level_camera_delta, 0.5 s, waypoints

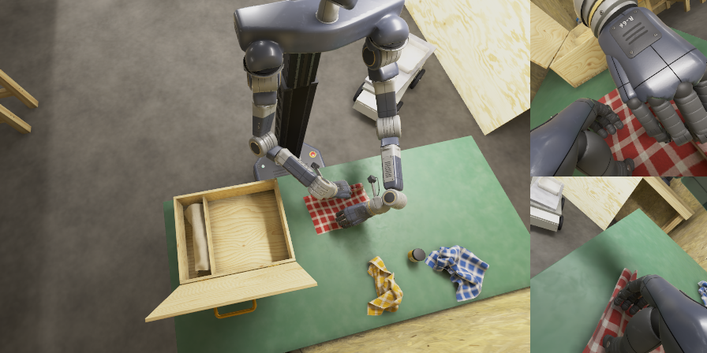R 305 1186 422, 2 100 2, 95 -3 31, 46, tips 14 17 125, 21 77 126, 4 77 125, -12 77 122, -28 80 109. L 340 1188 322, -6 99 9, 95 3 31, 45, tips 14 -17 124, 21 -77 125, 4 -77 125, -13 -78 122, -28 -79 109. Base. Camera 2060, 0 92 39, 100 0 0

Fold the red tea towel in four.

R500506500500500500501t500500500i500500500m500500501r500500500l500500500 L500504500500500500501t500500500i500500500m500500500r500500500l500500500
